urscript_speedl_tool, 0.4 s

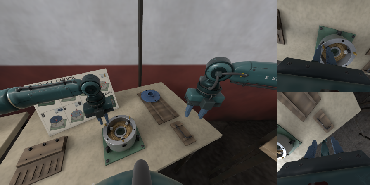R 240 322 269, 0 100 0, 99 0 -12, 46. L -170 388 285, 0 100 0, 93 0 37, 17. Base. Camera 523, 0 60 80, 100 0 0

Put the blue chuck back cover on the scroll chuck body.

speedl(in_tool([0.000, 0.000, 0.000, 0.00, 0.00, 0.00]), a=5) # right
rq_move(147) # right
speedl(in_tool([0.000, 0.000, -0.089, 0.00, 0.00, 0.00]), a=5) # left
rq_move(216) # left
set_base([0.000, 0.000, 0.000])
